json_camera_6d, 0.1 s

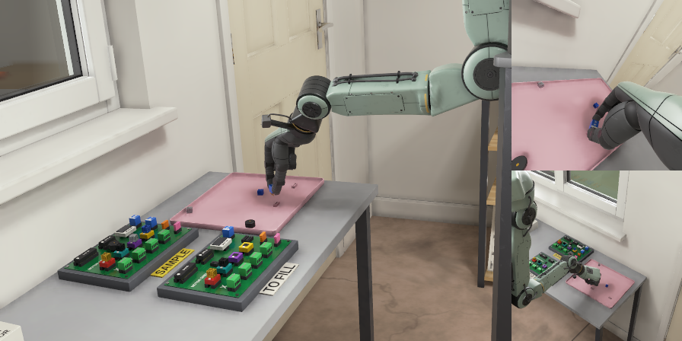R 43 32 1516, -12 95 29, -28 -31 91, 4, tips 20 39 148, 21 73 150, 8 53 81, -13 49 72. Camera 576, -9 -94 -32
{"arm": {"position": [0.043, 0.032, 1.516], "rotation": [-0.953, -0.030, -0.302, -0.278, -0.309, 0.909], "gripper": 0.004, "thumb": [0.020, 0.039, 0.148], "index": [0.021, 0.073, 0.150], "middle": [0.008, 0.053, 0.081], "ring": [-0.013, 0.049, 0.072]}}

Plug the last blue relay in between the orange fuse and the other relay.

{"arm": {"position": [0.022, 0.034, 1.484], "rotation": [-0.978, -0.062, -0.198, -0.168, -0.326, 0.930], "gripper": 0.000, "thumb": [0.022, 0.054, 0.144], "index": [0.024, 0.059, 0.145], "middle": [0.008, 0.053, 0.077], "ring": [-0.013, 0.050, 0.069]}}
